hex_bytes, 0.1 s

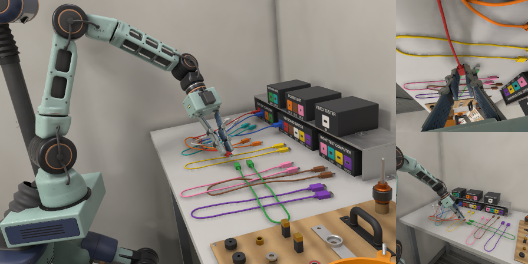R 24 392 1007, 32 81 -49, 83 0 55, 15. Base. Camera 444, -4 32 95, 99 14 0

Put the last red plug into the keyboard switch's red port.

81788A7F777080072FFFF800800800
